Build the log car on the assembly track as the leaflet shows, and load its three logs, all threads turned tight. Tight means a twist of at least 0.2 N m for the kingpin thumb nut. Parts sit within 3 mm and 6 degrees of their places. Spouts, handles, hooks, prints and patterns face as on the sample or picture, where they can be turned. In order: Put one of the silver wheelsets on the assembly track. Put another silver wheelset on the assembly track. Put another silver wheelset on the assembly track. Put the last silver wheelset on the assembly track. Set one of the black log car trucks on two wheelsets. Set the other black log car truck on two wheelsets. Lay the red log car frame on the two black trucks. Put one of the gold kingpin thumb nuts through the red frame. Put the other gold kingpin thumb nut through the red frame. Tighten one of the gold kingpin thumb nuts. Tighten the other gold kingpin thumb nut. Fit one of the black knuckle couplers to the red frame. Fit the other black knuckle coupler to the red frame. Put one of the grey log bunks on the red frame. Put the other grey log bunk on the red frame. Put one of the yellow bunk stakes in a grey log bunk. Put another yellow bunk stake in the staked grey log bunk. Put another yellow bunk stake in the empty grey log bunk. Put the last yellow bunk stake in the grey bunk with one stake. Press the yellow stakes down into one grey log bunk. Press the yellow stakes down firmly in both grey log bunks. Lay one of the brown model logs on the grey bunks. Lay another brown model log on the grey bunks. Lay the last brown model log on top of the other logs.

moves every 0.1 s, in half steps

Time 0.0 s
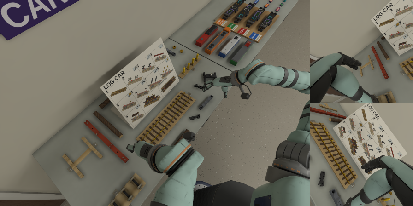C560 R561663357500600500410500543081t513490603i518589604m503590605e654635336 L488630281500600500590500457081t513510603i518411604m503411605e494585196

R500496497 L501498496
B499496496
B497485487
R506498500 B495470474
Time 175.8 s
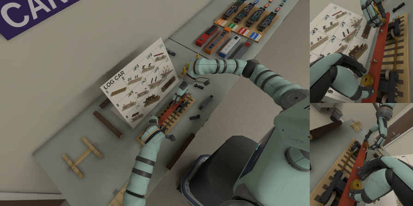C560 R524693366494600494430492429031t512517604i520562605m505561605e614666393 L491692329498600508521509403032t513483604i520438605m506438605e476656230

R500500500503390499500m500501500 L503498499502394501500
R499500502503390499500t500503500i500498500m500498500 L504498500502390501500t500497500i500502500m500502500
R499498502503388499500t500505500i500496500m500495500 L504498502500390500500t500495500i500504500m500505500
R500498500503396499500 L504498500496398498500i500504500
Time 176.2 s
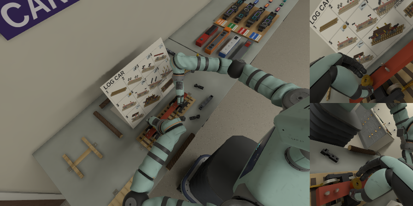C560 R524693367499600492507492401026t512520604i520559605m506558605e594660388 L491693329494600505586508449026t513480604i520441605m506441605e478659246

R503498499503436499500t500504500i500496500m500495500 L504498497496436498500t500496500i500504500m500505500
R504498497504478497500t500499500i500496500m500496500 L504498497t500496500i500504500m500504500
Ri500496500 L504498497497496501500t500499500i501500500m499500500
Rt501504499i499500500m500499499 Lt500494498i500501499m500501499
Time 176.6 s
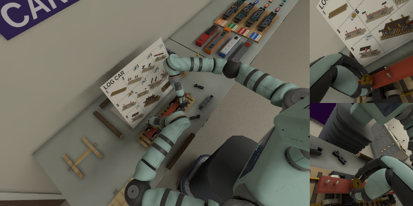C560 R524693367502600493525493403022t512520604i520555605m506554605e586655385 L491693329493600503594507466021t513478605i520444605m505444605e479657254

R503496499502500501500t501510498i500499500m500498499 Lt501489497i499504499m500504498
R500496500502508501500t501508499 L500496500499508502500t501486495i499506498m500506497
R500498500499544502500m500497499 L501498498501540503500t501488496
R504500497499580502500t500507499i499496499m500495499 L499500497501574503500t501487496i499508498m500506498
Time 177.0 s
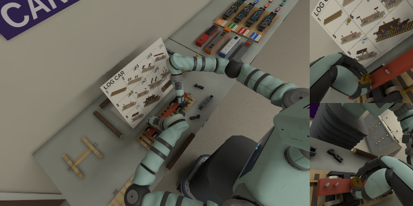C560 R524693367500600494502494400018t512524604i520556605m506554605e590657387 L491693329493600504585508448017t513475603i520444605m505446604e479659251

R505500496497596501500t501508498m500495498 L499500497502592501500
R505500496497602501500t502510497i499495498 L499500497502596501500
R503500495497602501500t503511497e585534515 L499500497502594501500
R503500495496600503500t503513497i500495499m499494499 L498500499501590498500
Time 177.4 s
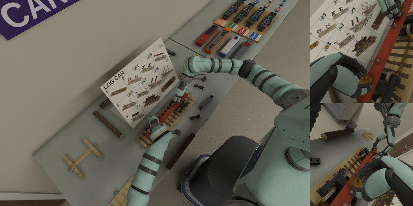C560 R524694366495600495433493426017t511524604i520554604m506553604e609665392 L491694329497600507530508405017t514475603i520444605m505446604e477659234

R502500496496600503500t503516496i499494499m499494498 L500500500501588498500
R500500496497600501500e540504505 L501500498503586499500
R499500493497598501500t504515496 L501500498503588499500
R498500495499596502500t504512497i500496499m500496499 L500500500501592498500
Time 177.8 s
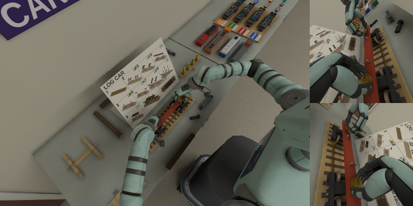C560 R524694366492600499401492492016t510524604i519553605m505552604e619666394 L491694329502600508465508407017t513475603i520444605m505446604e476656231

R498500495500594500500t505510497i500497499m500497499e471518487 L500500500500598500500
R498500495500594500500t505509498i500498499m500498499 L500500500500600500500
R496500495502592501500t505508498m500498499 L500502500500602500500
R494500495502592501500t503506499i500499500 L500502500499604502500t500490498i500505499m500504499
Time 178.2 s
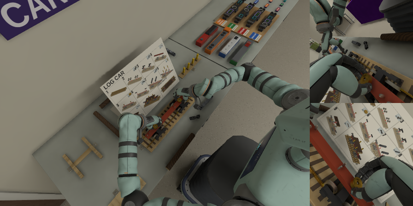C560 R524694366493600504414492551017t511523604i520554605m505553604e610669391 L491694329507600505415508448017t514475603i520444605m505446604e477656245

R497500494500588500500t501502500m500499500 L500502500499604502500t500497500i500502500m500501500
R497502494499576497500t499500500i500501500m500501500 L500502500499596502500t500501500i500499500m500499500
R496498495501546498500t500499500i500501500m500501500 L500498500499560502500t500501500m500499500
R497490496503508499500t501498500i500502500m500501500 L501492498499514502500t500502500i499498500m500498500
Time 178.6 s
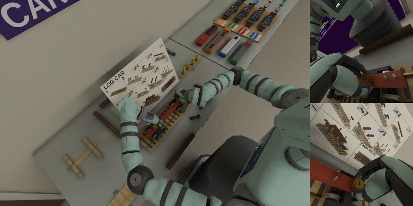C560 R524694366496600506452493587021t509521604i520555605m505555605e596670385 L491694329507600500401507509021t514476604i520442605m505444604e481652264

R502488496503462499500t502498500i500503500m500502500 L502490496500458500500t500503500i500498500m500498500
R504490497504422502500t502495500i500506500m500507500 L503492495501412498500t500504500i500497500m500496500
R505492498503400504500m500507500 L504492493501392498500
R505494498502392501500t501497500m500506500 L505494496502388496500t499503500m500497500
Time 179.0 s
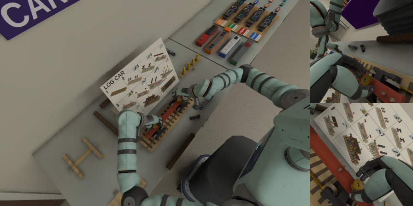C560 R524693366493600504416492554030t511517604i520560605m505560605e608671389 L491693329506600503410507457027t514480604i520439605m505441604e477655248

R504496502502390501500t501499500m500502500 L505496498502388496500t499503500
R503498504499388502500 L503496499502390496500
R502500501497388501500i500501500 L500496500504392497500m500499501e496488444
R502498501498390499500 L500496500503392499500
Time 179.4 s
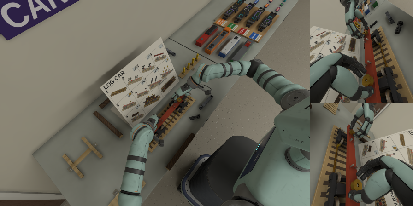C560 R524693366492600498407492463033t512516604i520562605m505562605e619666394 L491693329501600508482508402031t513482604i520439605m505439605e476654231

R502496501500390500500 L503498499503396499500i500499500
R500496500500390500500 L503496499503398499500
R499498502501390498500 L503496499502394501500
R499500502503390499500t500503500i500498500m500498500 L503498499499390502500t500498500i500503500m500503500
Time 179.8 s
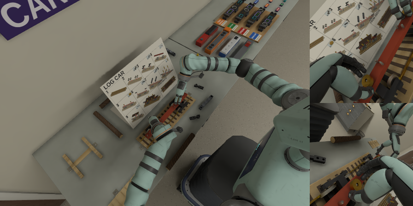C560 R524693367497600493465492407033t512516604i520562605m505562605e605663392 L491693329495600508558509419031t513482604i520438605m505439605e476655236

R500500500503388499500t500505500i500496500m500495500 L503500499498388499500t500496501i500505500m500505500
R500500500503396499500 L504498500498398499500m500505500
R503498499503436499500t500504500i500496500m500495500 L505498498497436501500t500496500i500505500m500505500
R504498497504478497500t500504500i500496500m500495500 L504498497496478500500t500499500i499500500m500501500
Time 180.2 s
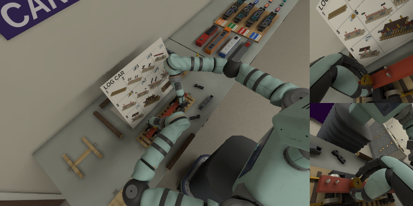C560 R524693367501600493524492403023t512521604i520557605m505557605e587656386 L491693329493600503594508465022t513479605i520444605m505444605e478654254

Ri500496500 Lt500494499i500502500m500502499
R504496497503500499500t501503499i499500500m500500499 Lt501489497i499504499m500504498
Rt501509497i499498499m500498498 L501496498500500500500t501483495i499508498m500508497
R500498500500506500500t502514495i499495498m500495497 L500496500501506503500
